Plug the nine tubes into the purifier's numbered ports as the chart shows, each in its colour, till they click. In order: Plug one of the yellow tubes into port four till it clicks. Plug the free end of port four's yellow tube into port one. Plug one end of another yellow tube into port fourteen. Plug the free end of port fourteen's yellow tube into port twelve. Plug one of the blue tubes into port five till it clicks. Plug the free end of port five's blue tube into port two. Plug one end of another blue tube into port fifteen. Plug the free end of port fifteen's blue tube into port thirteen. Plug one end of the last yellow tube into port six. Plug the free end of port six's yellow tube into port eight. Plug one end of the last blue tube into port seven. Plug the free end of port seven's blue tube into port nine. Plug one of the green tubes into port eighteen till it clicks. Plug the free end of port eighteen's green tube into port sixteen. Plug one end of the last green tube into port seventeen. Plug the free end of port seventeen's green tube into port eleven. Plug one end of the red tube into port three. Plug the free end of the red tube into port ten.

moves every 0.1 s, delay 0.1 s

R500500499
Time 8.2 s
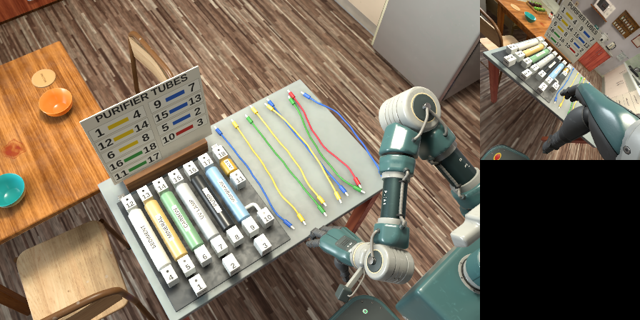C560 R553760332500600500435500576096t515488623i521606624m504606625r487607622l472604602e590691390

Rm500498500
Ri498500500m500481499r500489501l500498501
Ri496500500m500456485r500458494l502476507
Ri495500500m502445462r502437467l506446496
Rm502458456r503449447l507439468
Ri498500500m502482468r502476456l505461455
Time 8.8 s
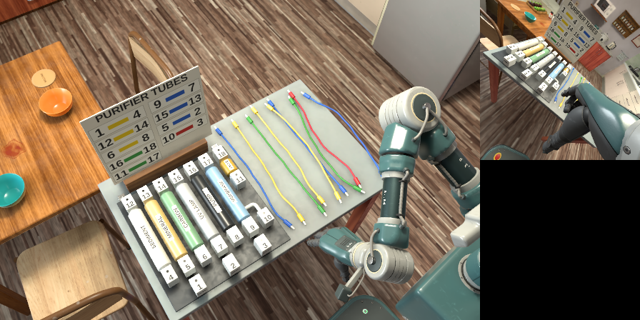C560 R553760332500600500435500576073t515488623i516605624m505548591r489543591l477550598e590691390

Rr501496479l501489465
Rm500499494l500501483
Rm500500496r500500498
R501497499r500501496l501500497
R501492499e500492500
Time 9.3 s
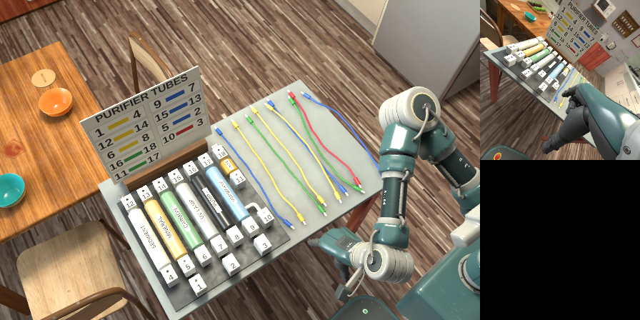C560 R553760332500600500435500576072t515488623i516605624m506544575r490540569l479539560e591691390

R500487499r500500498e500487500
R500488498r500500499e499487500
hold
hold
hold
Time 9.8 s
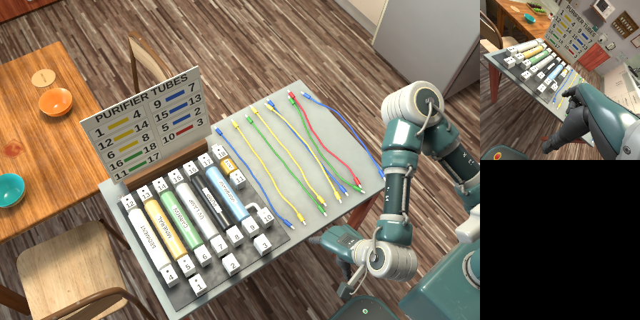C560 R553756332500600500435500576072t515488623i516605624m506544575r490540567l479539560e590687390

hold
hold
B502503503
B507511509
B513522518
B520534526
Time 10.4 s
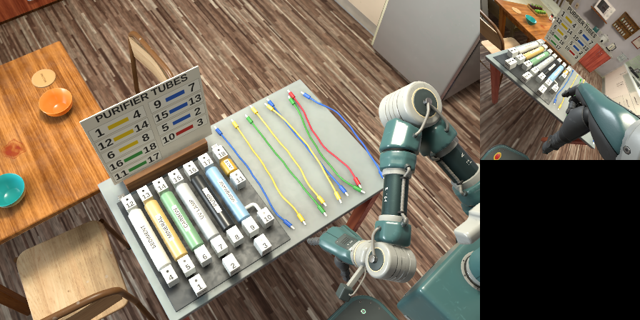C560 R549756330500600500434500575072t515488623i516605624m506544575r490540566l479539560e584687388

B525544534
B529551540
B532557544
B534560547
B534562548
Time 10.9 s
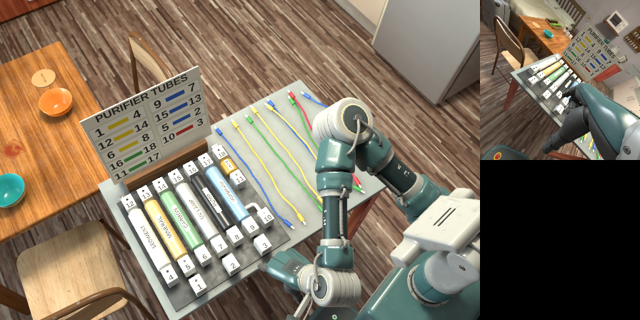C560 R515756313500600500424500565072t515488623i516605624m506544575r490540566l479539560e543687375

B533560548
B532558545
B529552541
B526546536
B521537530
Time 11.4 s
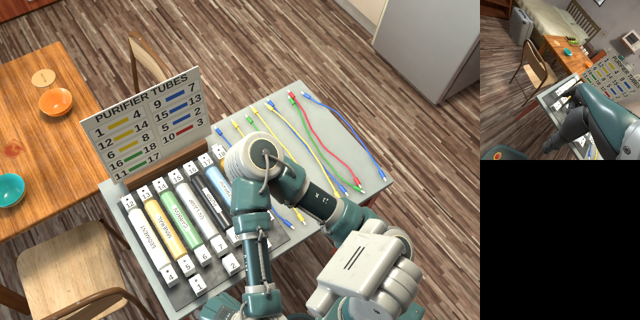C560 R483756288500600500415500552072t515488623i516605624m506544575r490540566l479539560e501687355

B516527522
B510516513
hold
hold
hold
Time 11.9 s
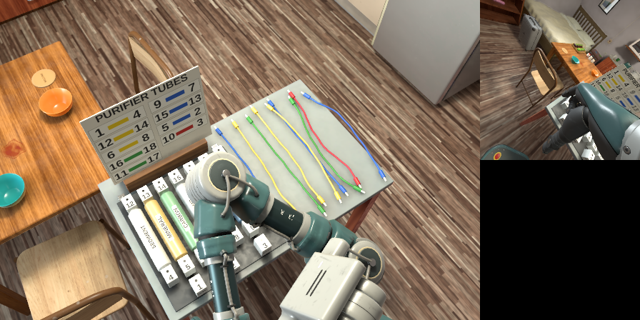C560 R475756281500600500413500549072t515488623i516605624m506544575r490540566l479539560e490687348

hold
hold
hold
R500500499
hold
